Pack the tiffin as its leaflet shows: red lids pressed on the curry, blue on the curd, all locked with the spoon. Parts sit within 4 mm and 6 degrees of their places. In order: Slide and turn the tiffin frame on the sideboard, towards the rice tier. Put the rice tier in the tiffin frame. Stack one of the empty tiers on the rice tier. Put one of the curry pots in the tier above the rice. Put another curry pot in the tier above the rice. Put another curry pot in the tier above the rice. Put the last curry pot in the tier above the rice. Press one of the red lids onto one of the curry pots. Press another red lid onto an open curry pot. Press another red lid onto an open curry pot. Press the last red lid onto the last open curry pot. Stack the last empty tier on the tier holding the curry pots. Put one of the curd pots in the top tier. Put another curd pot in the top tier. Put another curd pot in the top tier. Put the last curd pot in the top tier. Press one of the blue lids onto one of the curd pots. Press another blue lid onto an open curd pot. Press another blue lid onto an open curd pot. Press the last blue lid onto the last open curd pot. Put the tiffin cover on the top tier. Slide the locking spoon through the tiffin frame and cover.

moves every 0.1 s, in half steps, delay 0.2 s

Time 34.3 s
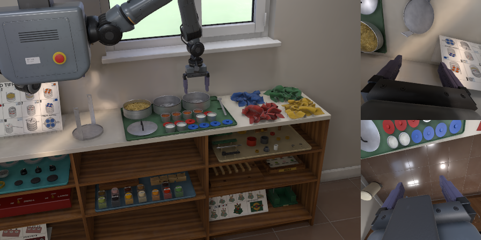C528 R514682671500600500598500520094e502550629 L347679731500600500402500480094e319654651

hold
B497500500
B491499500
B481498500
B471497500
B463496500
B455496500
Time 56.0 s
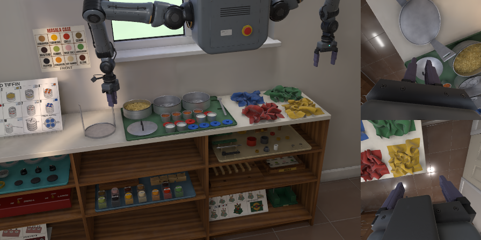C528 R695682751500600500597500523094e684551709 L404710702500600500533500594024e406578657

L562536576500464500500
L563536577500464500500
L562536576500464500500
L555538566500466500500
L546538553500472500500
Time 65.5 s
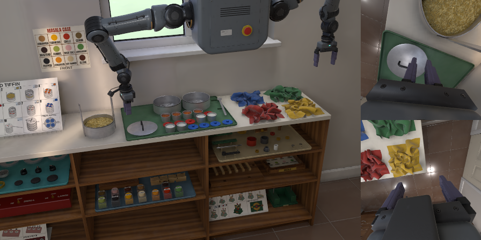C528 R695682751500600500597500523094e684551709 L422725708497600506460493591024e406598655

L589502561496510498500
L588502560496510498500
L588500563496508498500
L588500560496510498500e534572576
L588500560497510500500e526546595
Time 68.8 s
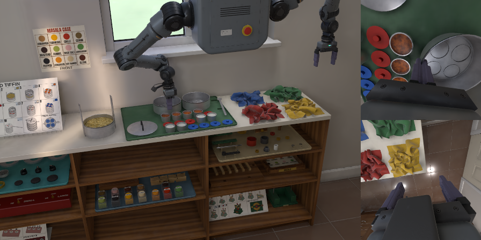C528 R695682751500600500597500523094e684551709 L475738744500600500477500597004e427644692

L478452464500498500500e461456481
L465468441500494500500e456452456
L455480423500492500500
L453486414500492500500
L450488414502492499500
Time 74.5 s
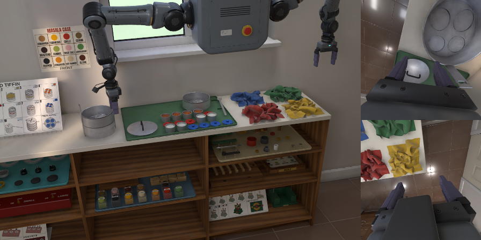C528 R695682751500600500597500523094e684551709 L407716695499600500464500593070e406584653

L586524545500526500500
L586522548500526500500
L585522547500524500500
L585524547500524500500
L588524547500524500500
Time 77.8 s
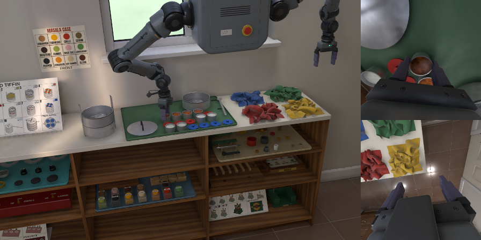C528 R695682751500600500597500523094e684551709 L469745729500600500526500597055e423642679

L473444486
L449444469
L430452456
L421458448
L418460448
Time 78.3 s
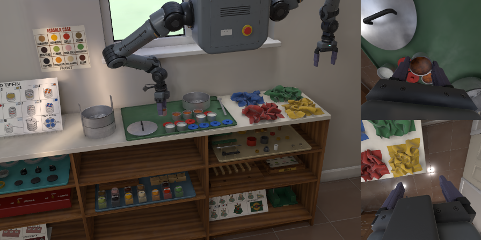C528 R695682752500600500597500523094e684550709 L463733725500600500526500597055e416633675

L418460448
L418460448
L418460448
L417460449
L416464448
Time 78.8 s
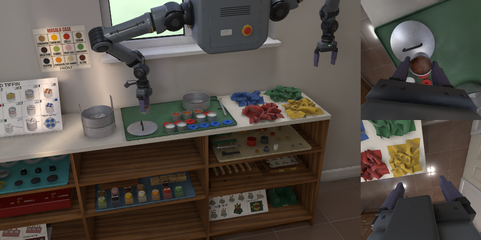C528 R695682751500600500597500523094e684550709 L441722710500600500526500597055e407608660

L416468448
L414476446
L412484446
L410492444
L410498447
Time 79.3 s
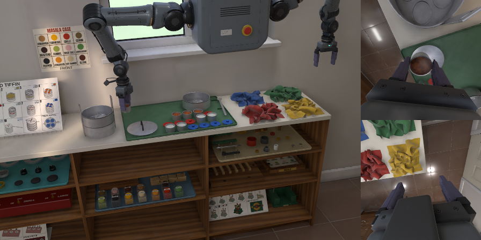C528 R695682751500600500597500523094e684551709 L417713696500600500526500597055e407583652

L408500454
L407500468e502502490
L411500498e497520497
L417502532
L426504561
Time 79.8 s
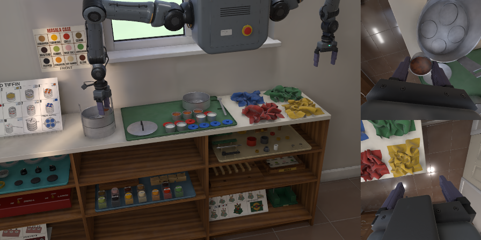C528 R695682751500600500597500523094e684551709 L392712683500600500526500597055e408576650

L434504577
L444504577
L455502568
L467502548
L480502529
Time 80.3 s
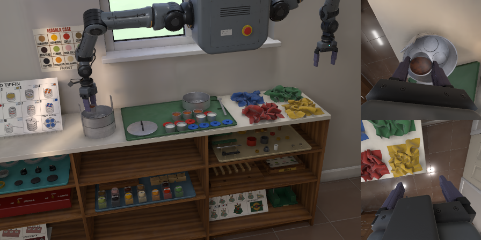C528 R695682751500600500597500523094e684551709 L372712699500600500526500597055e406592655

L492500512
hold
hold
L500500500
L500502500
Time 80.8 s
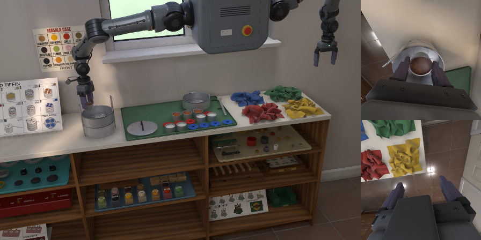C528 R695682751500600500597500523094e684551709 L367713706500600500526500597055e406601659

L500510500
L500520500
L500540500
L500556500
L500556500
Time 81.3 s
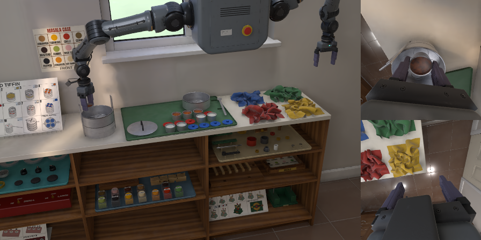C528 R695682751500600500597500523094e684551709 L367716706500600500526500597055e406602660

L498544501
L498528501
L500518500500500500510
L500510500500500500508
hold
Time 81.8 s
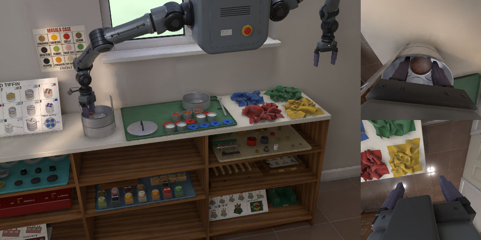C528 R695682751500600500597500523094e684551709 L367728706500600500526500597055e408613664

hold
hold
hold
hold
L499488498
L499474498
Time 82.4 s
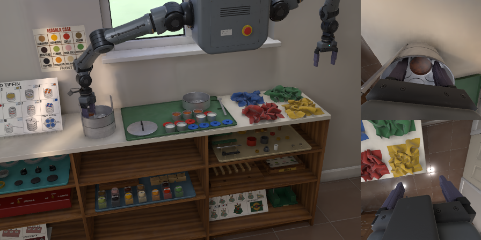C528 R695682751500600500597500523094e684551709 L367729706500600500526500597063e408614665

L500450500
L503432500
L511432491
L528448480
L553472467
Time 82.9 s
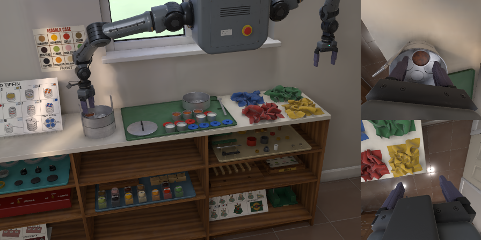C528 R695682751500600500597500523094e684551709 L367717706500600500526500597063e406605661

L573490456
L587500452
L595504458502500499507
L598510481
L600516506
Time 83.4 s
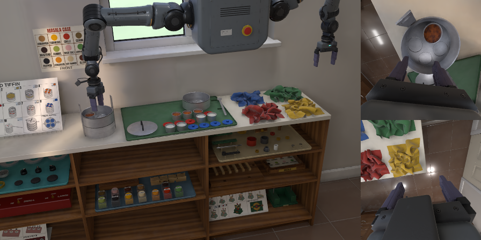C528 R695682751500600500597500523094e684551709 L385712695500600500526500597063e406585654

L600520527
L597520539
L595522543499498498500
L594522545
L595522543500500500500
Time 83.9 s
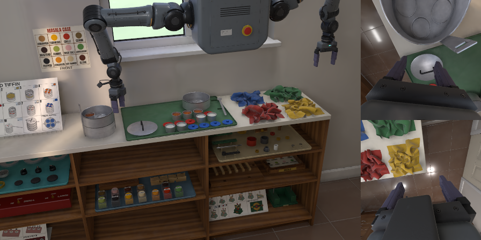C528 R695682751500600500597500523094e684551709 L413716700500600500526500597070e406586654

L595522543
L595522543
L594522545
L594522542e518586544
L595522543
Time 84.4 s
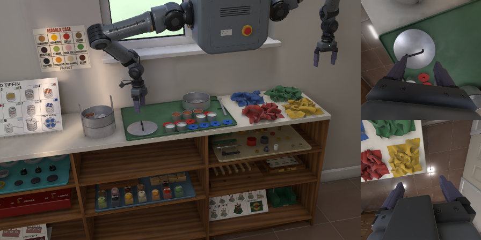C528 R695682751500600500597500523094e684551709 L439722712500600500525500597070e407607659

L595522543500498500500
L595522541
L595522543
L592522543
L584524537
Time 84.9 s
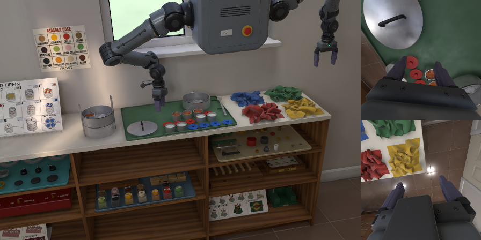C528 R695682751500600500597500523094e684551709 L466729724500600500524500597070e415631673

L572526531
L545526520
L522522511
hold
L502504499
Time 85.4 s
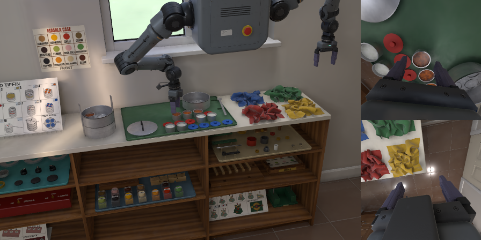C528 R695682751500600500597500523094e684551709 L484735732500600500524500597070e428647686

hold
L500500500
L500500500
L500506500
L500516500
L500528500
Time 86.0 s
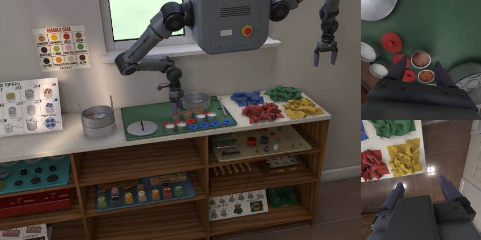C528 R695682751500600500597500523094e684551709 L485737732500600500524500597070e429648687

L500534500
L502528499
L500520500500500500475
L500512500
hold
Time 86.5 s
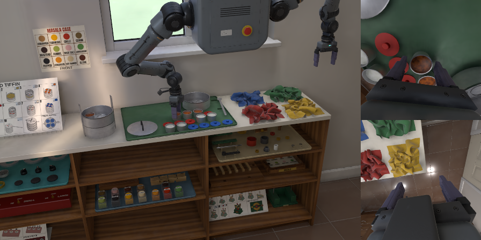C528 R695682751500600500597500523094e684551709 L485744732500600500524500597070e431650686

hold
hold
hold
hold
L500488500
L497474500
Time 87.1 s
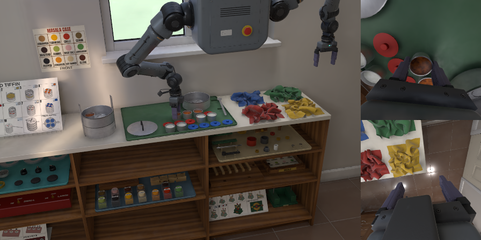C528 R695682751500600500597500523094e684551709 L485745732500600500524500597055e431651686

L485460494
L471448487
L447454473
L427466462
L414472455
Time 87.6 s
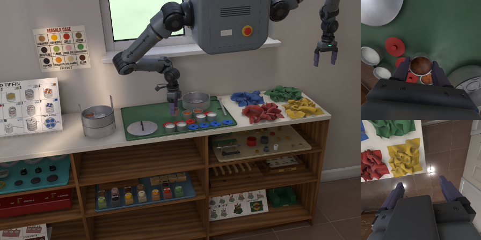C528 R695682751500600500597500523094e684551709 L481735730500600500524500597055e427647684

L411472454
L411472454
L411474454
L409474456
L409472456
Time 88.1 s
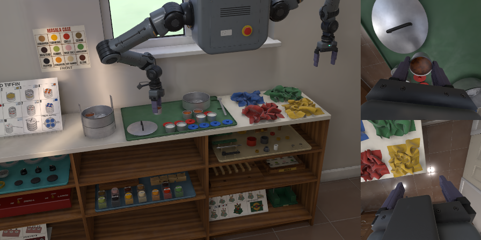C528 R695682751500600500597500523094e684551709 L457727717500600500524500597055e413628669

L411472454
L411472454
L411472454
L411472454
L409474456
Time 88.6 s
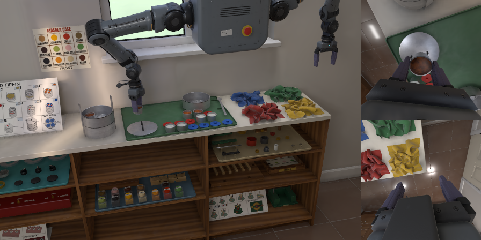C528 R695682751500600500597500523094e684551709 L431720705500600500524500597055e406602657

L409474458
L406478474
L401484490
L411492511
L427498524
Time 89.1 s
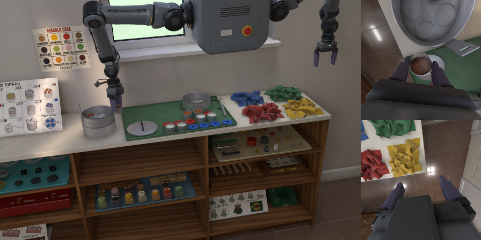C528 R695682751500600500597500523094e684551709 L406713695501600500525500597055e407582653

L451502525
L470502517
L486500509
L497500503
hold
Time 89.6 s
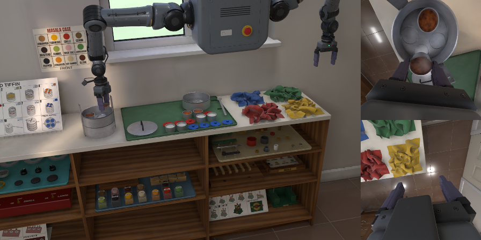C528 R695682751500600500597500523094e684551709 L390713700501600500524500597055e406586654

hold
L500510500
L500522500
L501542502
L501556502
L500554500
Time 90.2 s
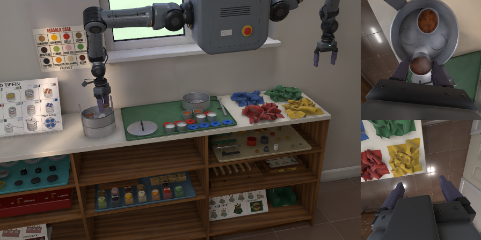C528 R695682751500600500597500523094e684551709 L390715700500600500524500597055e406589655

L499544498
L499530498
L500518500500500500510
L500510500500500500508
hold
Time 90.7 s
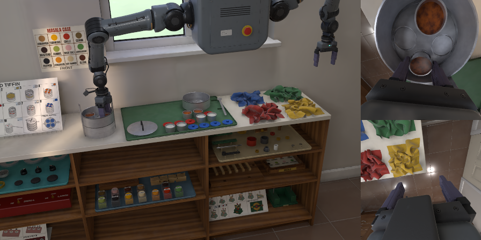C528 R695682751500600500597500523094e684551709 L390728700500600500524500597055e406600656

hold
hold
hold
hold
hold
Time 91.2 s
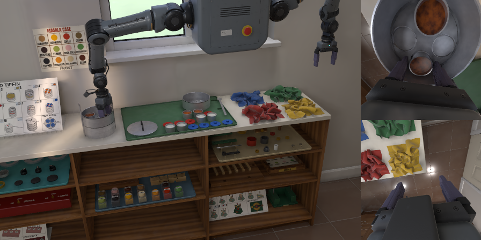C528 R695682751500600500597500523094e684551709 L390729700500600500524500597063e406601657

L500490500
L500474500
L498452501
L500434500
L509434492
L522446482500496500500
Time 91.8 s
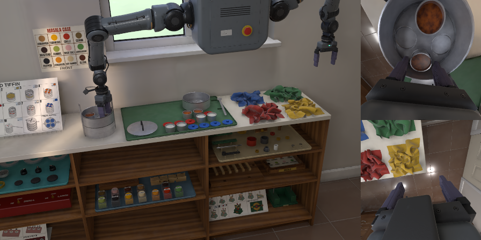C528 R695682751500600500597500523094e684551709 L390723701500600500524500597063e406596656

L543468464502492499500
L564488455502488499507e507454484
L582502461499484498500
L593510481500484500500
L596516507500484500500
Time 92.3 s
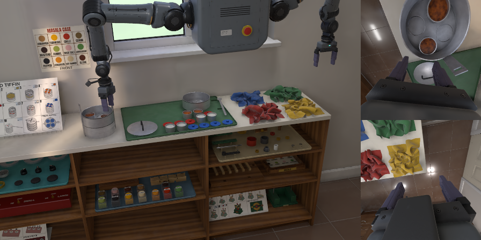C528 R694682751500600500597500523094e684550709 L400711693500600500519500598063e407579652

L593518532500484500500
L591520544500484500500
L589522546499484498500
L589520549500484500500
L590520550500484500500
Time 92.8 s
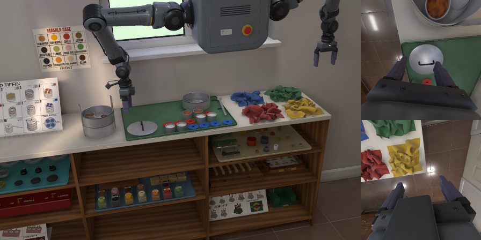C528 R695682751500600500597500523094e684550709 L425716697500600500503500600070e406587653

L591522547500484500500
L591520547500484500500
L589520546500484500500
L588522547500484500500
L589522549500482500500
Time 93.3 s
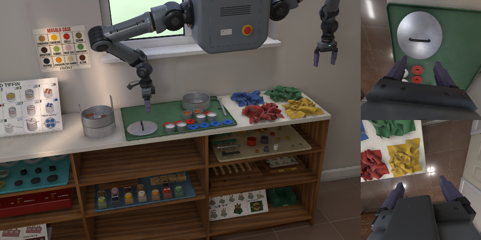C528 R695682751500600500597500523094e684550709 L450721710500600500487500599070e408613661

L591520547500482500500
L591520547500484500500e551582572
L589520546498484501500e550562589
L588520547498484501500e550542602
L588520547500484500500e551526603
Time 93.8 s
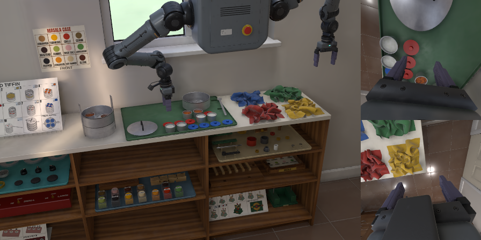C528 R695682751500600500597500523094e684551709 L476727723501600500471500596070e420638678

L578524542500486500500e549516592
L564526533500488500500e547516567
L541524521500490500500
L520520509500494500500
L507512502
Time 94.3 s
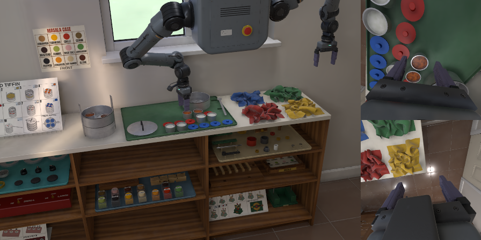C528 R695682752500600500597500523094e684551709 L498734735500600500458500591070e434646703

hold
hold
hold
L500506500
L500516500
L500528500
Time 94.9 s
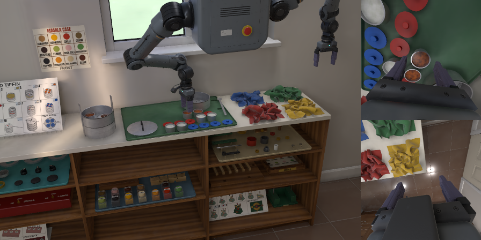C528 R695682751500600500597500523094e684551709 L500737736500600500456500590070e436648704

L500534500
L502528499
L502518499500500500475
L500510500
L500506500
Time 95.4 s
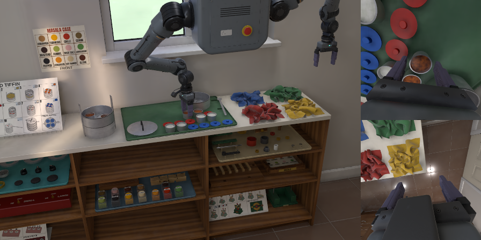C528 R695682751500600500597500523094e684551709 L501743736500600500456500590070e438650703

hold
hold
hold
hold
hold
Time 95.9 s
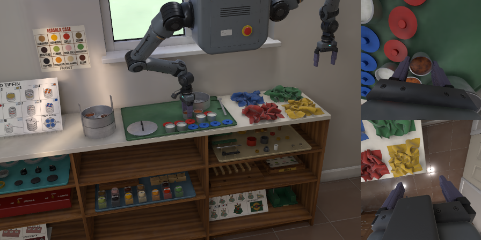C528 R695682751500600500597500523094e684551709 L501745736500600500456500590055e438650702

L500488500
L497474500
L486460496500498500500
L473452486500496500500
L449458472500488500500
L427470462500482500500
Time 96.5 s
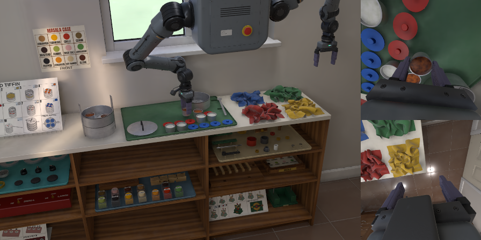C528 R695682751500600500597500523094e684551709 L499738735500600500455500589055e436649702

L414476455500480500500
L412478453500480500500
L412480453500478500500
L411480451500478500500
L411480451500478500500
